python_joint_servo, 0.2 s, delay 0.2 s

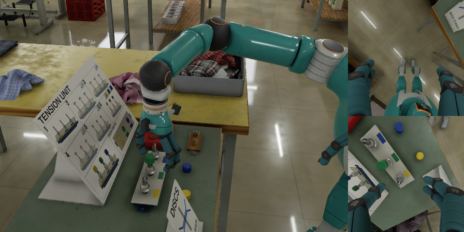R joints 115 77 -86 77 103 -87 -76, 591 -366 148, 1 -1 -100, -18 98 -1, 80, tips 0 -53 146, 12 44 147, -12 44 147. L joints 133 56 -71 104 -65 99 -9, 435 63 284, 0 0 -100, 0 -100 0, 126, tips 0 75 145, 12 -74 147, -12 -74 147. Torso joints 384. Camera 1033 243 734, -54 -66 -52, -77 63 0
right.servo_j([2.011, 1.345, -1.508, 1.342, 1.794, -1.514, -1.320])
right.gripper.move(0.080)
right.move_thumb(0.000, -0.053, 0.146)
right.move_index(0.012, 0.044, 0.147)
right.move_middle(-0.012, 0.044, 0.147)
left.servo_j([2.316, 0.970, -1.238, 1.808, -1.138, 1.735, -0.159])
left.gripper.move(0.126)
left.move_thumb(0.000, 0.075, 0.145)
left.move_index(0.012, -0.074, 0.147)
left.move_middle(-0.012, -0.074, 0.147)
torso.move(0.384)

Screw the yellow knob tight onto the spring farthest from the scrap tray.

right.servo_j([2.035, 1.404, -1.533, 1.519, 1.805, -1.489, -1.204])
right.gripper.move(0.054)
right.move_thumb(0.000, -0.039, 0.146)
right.move_index(0.012, 0.033, 0.147)
right.move_middle(-0.012, 0.032, 0.147)
left.servo_j([2.314, 0.969, -1.239, 1.809, -1.139, 1.733, -0.159])
